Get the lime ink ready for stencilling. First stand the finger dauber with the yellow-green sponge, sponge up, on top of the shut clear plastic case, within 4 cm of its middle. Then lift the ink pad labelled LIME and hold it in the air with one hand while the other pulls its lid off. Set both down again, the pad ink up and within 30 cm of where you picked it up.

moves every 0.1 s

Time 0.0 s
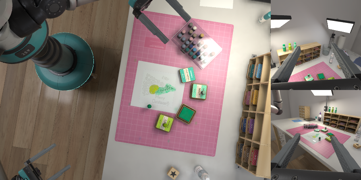C588 R435720199583507556556505417080e350737218 L529662291569508428430481431080e493721355

hold
R500503500 L500503500
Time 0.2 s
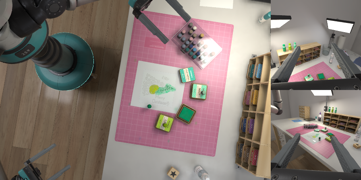C588 R435720198583507556556505417080e350737218 L529662291569507428430481431080e493721355

R500510500e500509500 L500510500e500510500
R500518500e500518500 L500518500e500518500
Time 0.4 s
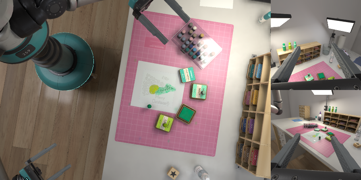C588 R435722199583507556556505417080e350739218 L529664292569507428430481431080e493724355

R500522500e500522500 L500522500e500522500
R500520500e500521500 L500520500e500520500
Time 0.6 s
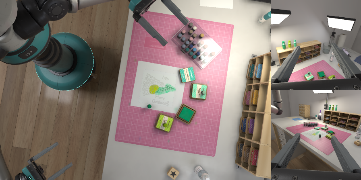C588 R435728199583507556556505417080e350743218 L529670291569508428430481431080e493729355

R500516500e500518499 L500516500e501515501
R500508500e500510499 L500508500e501508501
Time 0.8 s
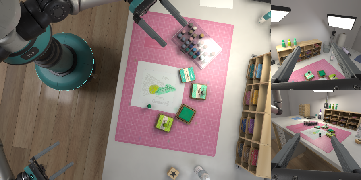C588 R435731198583507556556505417080e350748218 L529674291569508428430481431080e493732355

hold
hold
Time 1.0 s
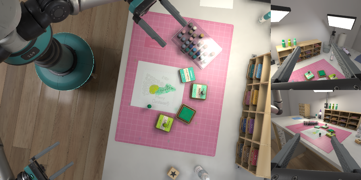C588 R435731199583507556556505417080e350748218 L529673291569507428430481431080e494733355

hold
hold
L500513491502502501500
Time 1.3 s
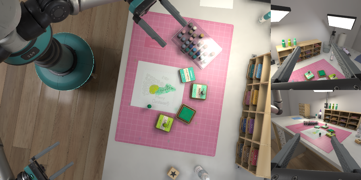C588 R435731199583507556556505417080e350748218 L529673291569507428430481431080e493733355

L501526481504504502500
L501535474506505502500
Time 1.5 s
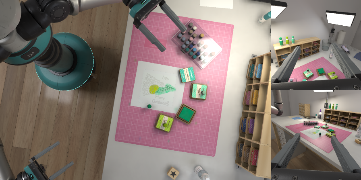C588 R435731199583507556556505417080e350748218 L529677289567510427429482432080e492736354

L501540470507506503500
L501544468508506503500
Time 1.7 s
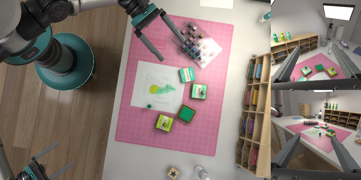C588 R435731199583507556556505417080e350748218 L529688281563516424426484435080e491740353

L501544468508507503500
L500543469508507502500
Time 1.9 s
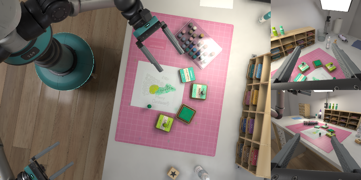C588 R435731199583507556556505417080e350748218 L529697274559522422423486438080e489744352

L501544469508507502500
L501544469508507502500
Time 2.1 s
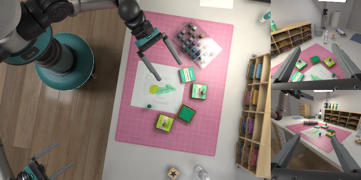C588 R435731199583507556556505417080e350748218 L529707267554528421420489441080e488746351

L501544469508507502500
L500544469508507502500
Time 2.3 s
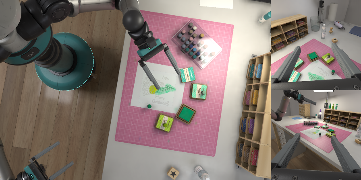C588 R435731199583507556556505417080e350748218 L529717260550533420417491445080e487748350

L500543469508507502500
L501543469508507502500
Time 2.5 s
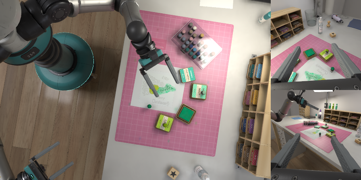C588 R435731199583507556556505417080e350748218 L529726253545539419414493449080e487749348

L501544469508507502500
L501544469508507501500
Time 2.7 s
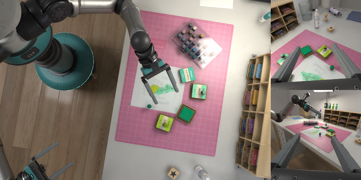C588 R435731199583507556556505417080e350748218 L529734248541543420412495452080e487750345

L500542470508507501500
L500541471507507501500
